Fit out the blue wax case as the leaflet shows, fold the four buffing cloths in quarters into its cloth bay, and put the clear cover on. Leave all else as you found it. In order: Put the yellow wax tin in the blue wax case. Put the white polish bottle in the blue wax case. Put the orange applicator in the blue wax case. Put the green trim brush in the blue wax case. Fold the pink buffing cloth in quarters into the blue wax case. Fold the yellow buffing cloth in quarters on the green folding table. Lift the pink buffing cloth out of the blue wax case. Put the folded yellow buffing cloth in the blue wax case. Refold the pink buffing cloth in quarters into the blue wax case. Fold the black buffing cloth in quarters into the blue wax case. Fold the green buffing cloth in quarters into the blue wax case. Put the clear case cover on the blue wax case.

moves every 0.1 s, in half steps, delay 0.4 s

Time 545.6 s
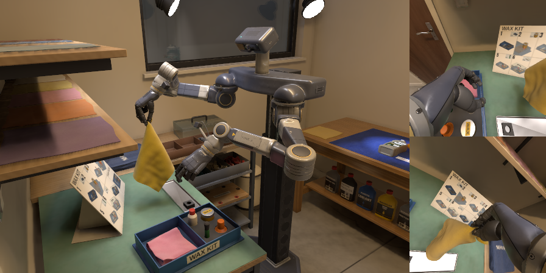C521 R434595549500600500404500472000t514539626i524550625m502549626r490543556l478542551e451572630 L476636502461587532563499578030t515476624i524431626m507430625r490460566l479461560e575602459

hold
hold
hold
hold
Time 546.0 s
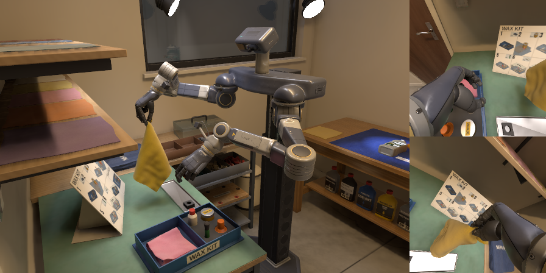C521 R434595549500600500404500472000t514539626i524550625m502549626r490543556l478542551e452572630 L476636502461587532563499578030t515476624i524431626m507430625r490460566l479461560e575602459

hold
hold
hold
hold
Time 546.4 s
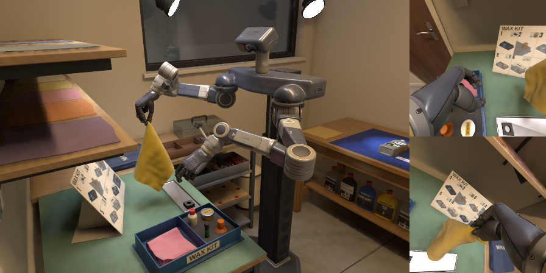C521 R434595549500600500404500472000t514539626i524550625m502549626r490543556l478542551e452572630 L476636502461587532563499578030t515476624i524431626m507430625r490460566l479461560e575602459

hold
hold
hold
hold
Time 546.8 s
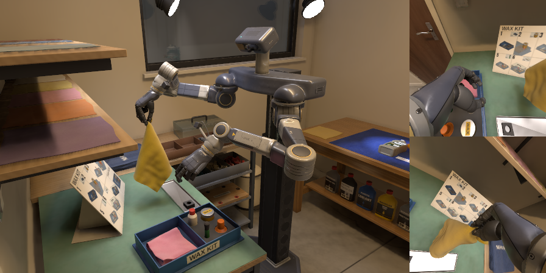C521 R434595549500600500404500472000t514539626i524550625m502549626r490543556l478542551e451572630 L476636502461587532563499578030t515476624i524431626m507430625r490460566l479461560e575602459

hold
hold
hold
hold
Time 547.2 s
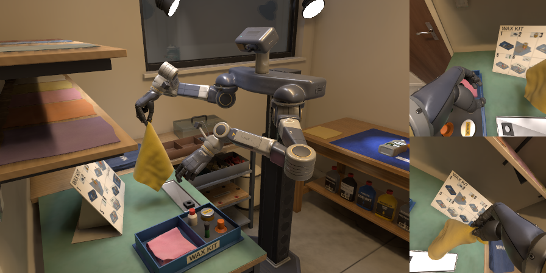C521 R434595549500600500404500472000t514539626i524550625m502549626r490543556l478542551e451572630 L476636502461587532563499578030t515476624i524431626m507430625r490460566l479461560e575602459

hold
hold
hold
hold
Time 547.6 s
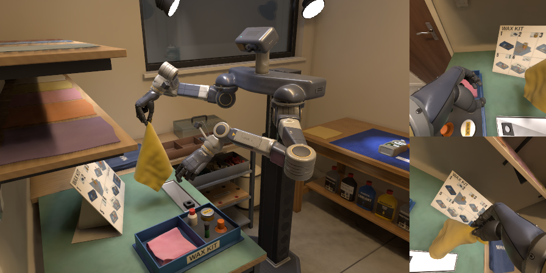C521 R434595549500600500404500472000t514539626i524550625m502549626r490543556l478542551e451572630 L476636502461587532563499578030t515476624i524431626m507430625r490460566l479461560e575602459

hold
hold
hold
hold
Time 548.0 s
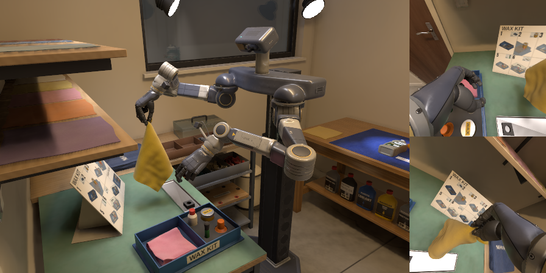C521 R434595549500600500404500472000t514539626i524550625m502549626r490543556l478542551e451572630 L476636502461587532563499578030t515476624i524431626m507430625r490460566l479461560e575602459

hold
hold
hold
hold
